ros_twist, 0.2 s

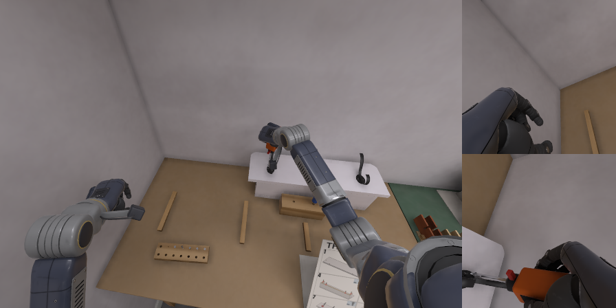R 672 -305 1162, 42 -49 -76, 75 66 -2, 36, tips 15 20 124, 22 71 125, 4 71 126, -12 70 122, -28 66 109. L 460 212 1216, 26 0 -97, -97 0 -26, 13, tips 15 -27 124, 15 -67 126, 6 -43 74, -10 -41 66, -22 -39 60. Base. Camera 115 -17 1708, 69 -14 -71, -20 -98 0

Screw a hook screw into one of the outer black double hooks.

right_twist: {linear: {x: -0.025, y: -0.003, z: -0.025}, angular: {x: 0.00, y: 0.00, z: 0.00}}
right_gripper: {position: 0.021}
right_thumb: {thumb_x: 0.000, thumb_y: 0.000, thumb_z: 0.000}
right_index: {index_x: 0.000, index_y: 0.000, index_z: 0.000}
right_middle: {middle_x: 0.000, middle_y: 0.000, middle_z: 0.000}
right_ring: {ring_x: 0.000, ring_y: 0.000, ring_z: 0.000}
right_little: {little_x: 0.000, little_y: 0.000, little_z: 0.000}
left_twist: {linear: {x: 0.000, y: 0.000, z: 0.000}, angular: {x: 0.00, y: 0.00, z: 0.00}}
left_gripper: {position: 0.014}
left_thumb: {thumb_x: 0.000, thumb_y: 0.000, thumb_z: 0.000}
left_index: {index_x: 0.000, index_y: 0.000, index_z: 0.000}
left_middle: {middle_x: 0.000, middle_y: 0.000, middle_z: 0.000}
left_ring: {ring_x: 0.000, ring_y: 0.000, ring_z: 0.000}
left_little: {little_x: 0.000, little_y: 0.000, little_z: 0.000}
cmd_vel: {linear: {x: 0.000, y: 0.000}, angular: {z: 0.00}}
